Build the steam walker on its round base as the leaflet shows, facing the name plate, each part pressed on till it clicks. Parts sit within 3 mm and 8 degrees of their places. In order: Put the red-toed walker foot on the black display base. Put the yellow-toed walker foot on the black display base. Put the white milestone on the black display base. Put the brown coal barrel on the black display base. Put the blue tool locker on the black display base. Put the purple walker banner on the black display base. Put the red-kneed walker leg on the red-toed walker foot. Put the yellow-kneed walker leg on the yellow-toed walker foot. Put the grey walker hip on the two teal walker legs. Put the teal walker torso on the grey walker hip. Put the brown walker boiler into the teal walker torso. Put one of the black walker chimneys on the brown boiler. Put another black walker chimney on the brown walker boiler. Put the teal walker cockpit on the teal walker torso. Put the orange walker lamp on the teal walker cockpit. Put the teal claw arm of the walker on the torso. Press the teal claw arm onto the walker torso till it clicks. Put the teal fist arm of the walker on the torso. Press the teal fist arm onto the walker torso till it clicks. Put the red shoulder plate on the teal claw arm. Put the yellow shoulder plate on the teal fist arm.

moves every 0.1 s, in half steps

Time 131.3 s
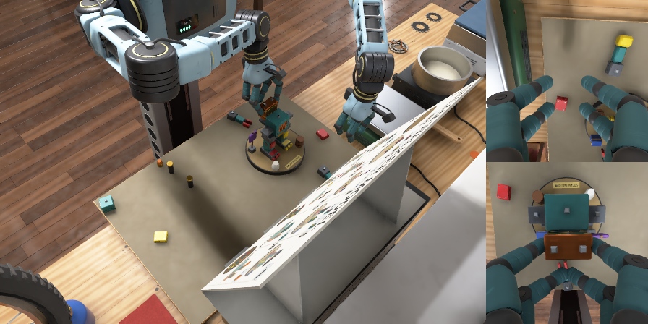C554 R514688433518597481429500430041t519473630i519530631m481505624r481495625e456620385 L574700420500600500429500430031t519524631i519476631m481477631r481523631e569631495

Rt499530488i501456478
Ri502456478
Ri502456478
R498502500i502456478
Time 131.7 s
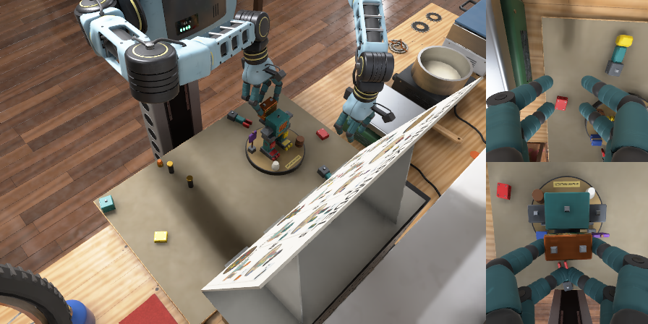C554 R514689433518597482429500430041t518473630i519530631m481505624r481495625e456620385 L574700420500600500429500430031t519524631i519476631m481477631r481523631e569631495

R500508500495502503500i502456478
R500514502i502456478
R500514502i502456478
R500512502498500502500i502456478
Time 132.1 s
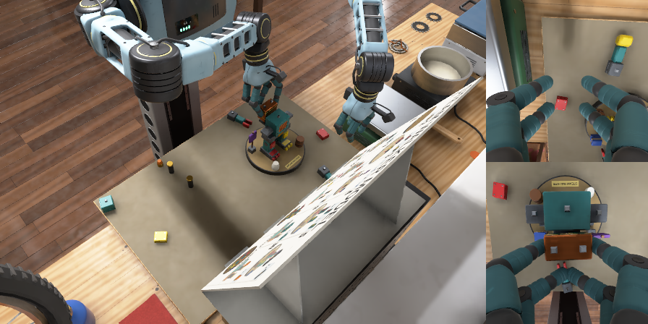C554 R514690433516597480428497431041t518473630i519530631m481505624r481495625e458620386 L574700420500600500429500430031t519524631i519476631m481477631r481523631e569631495

R498510500i502456478
R498510500i501456478
R498512502i501456478e503500503
R498514502i501456478
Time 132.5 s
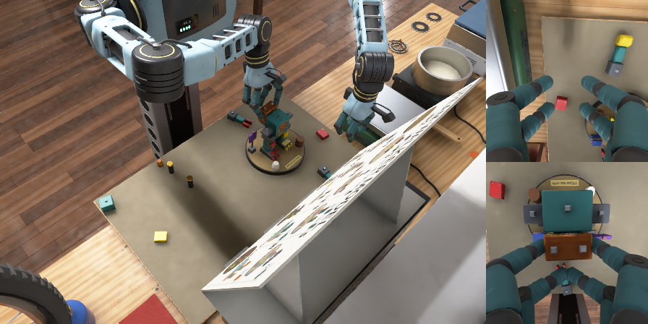C554 R514692433516596479428497430041t518473630i519530631m481505624r481495625e459621387 L574700420500600500429500430031t519524631i519476631m481477631r481523631e569631495

R498514502i501456478
R496516501i501455478
R496520499t501529489i501455478
R498522500i501455478
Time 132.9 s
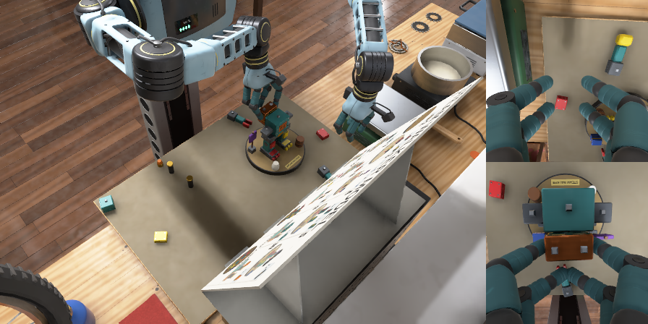C554 R514693433517596478428497431041t518474630i519530631m481505624r481495625e459621387 L574700420500600500429500430031t519524631i519476631m481477631r481523631e569631495

R498524500
hold
hold
R498516498
R498510498
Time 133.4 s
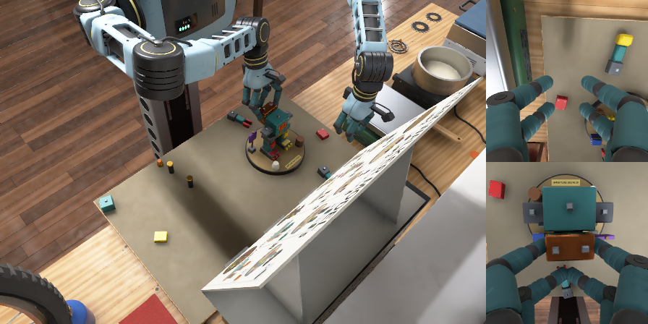C554 R514694433518596478428497430041t519474629i519531631m481505624r481495625e459621387 L574700420500600500429500430031t519524631i519476631m481477631r481523631e569631495

R498504498
R497498497
R497496497
hold
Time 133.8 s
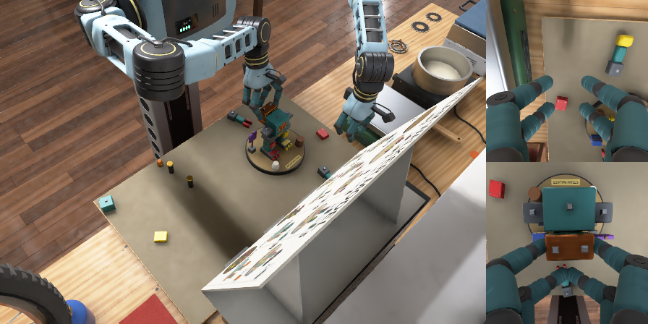C554 R514693433517596479428497430041t519474630i519531631m481505624r481495625e459621387 L574700420500600500429500430031t519524631i519476631m481477631r481523631e569631495

hold
hold
Rt500515496i500475493m500492496r500508496
R496498499t500501500i500501500m500499500r500499500
R496496499t500498500i500502500m500502500r500498500
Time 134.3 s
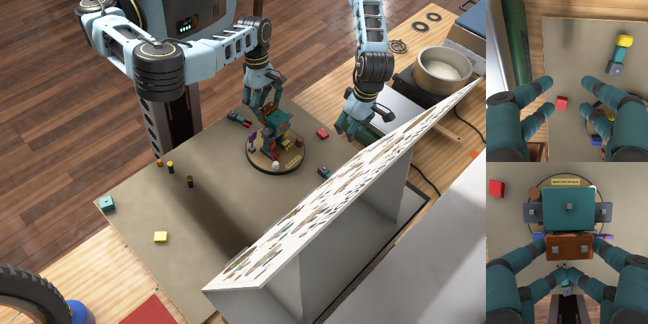C554 R514693433516596479428497430044t519472630i519533631m481506625r481493625e459621387 L574700420500600500429500430031t519524631i519476631m481477631r481523631e569631495

Rt500496500i500504500m500504500r500496500
R498496500t500490500i500510500m500518503r500483503
R498496500t500488501m500523505r500477505
R498494502t500493501i500503500m500522505r500478505
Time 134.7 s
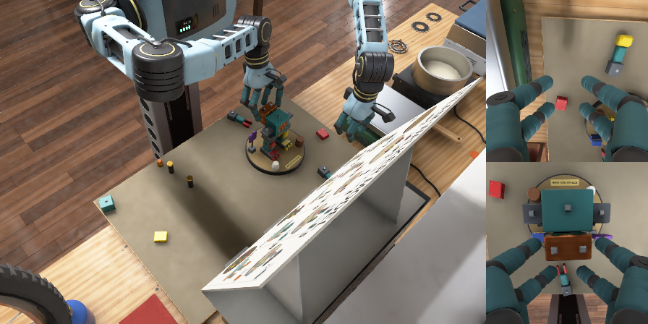C554 R514693433516596479428497430063t519462631i519541631m481523629r481477629e459620387 L574700420500600500429500430031t519524631i519476631m481477631r481523631e569631495

R498492502t500500501i500497500m500515503r500485503
R498480502t500503500m500509501r500491501
R498468502m500506501
R498472502
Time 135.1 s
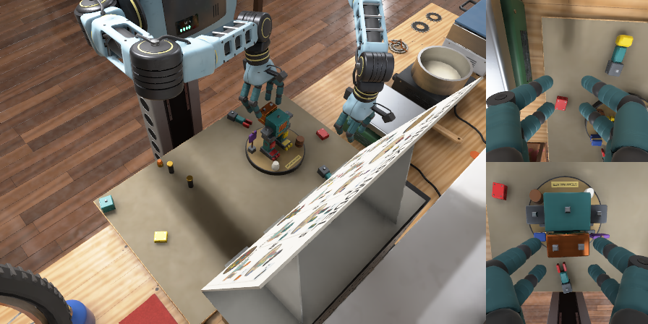C554 R514689433516596479428497430058t519463631i519537631m481535631r481465631e458619387 L574700420500600500429500430031t519524631i519476631m481477631r481523631e569631495

R498482502r500498500
hold
hold
hold
R498486500t500506500i500494500m500494500r500506500
